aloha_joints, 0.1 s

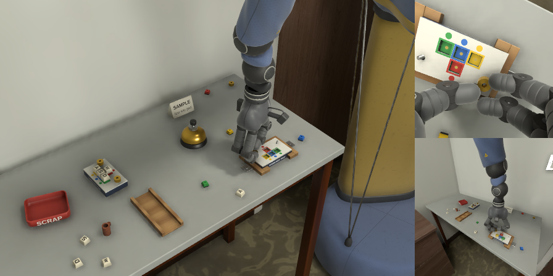R joints 115 33 137 129 27 -14 164, 291 -618 27, -1 0 -100, 79 -61 -1, 2, tips 0 -16 159, 15 15 161, -15 3 156. Torso joints 785. Camera 1293 -825 919, -77 7 -64, 9 100 0
[2.013, 0.580, 2.392, 2.260, 0.470, -0.250, 2.860, 0.01, 0.000, -0.016, 0.159, 0.015, 0.015, 0.161, -0.015, 0.003, 0.156, 0.785]

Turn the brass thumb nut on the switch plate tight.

[2.016, 0.584, 2.394, 2.259, 0.466, -0.248, 2.916, 0.00, 0.000, -0.005, 0.152, 0.015, 0.002, 0.155, -0.015, 0.002, 0.155, 0.785]
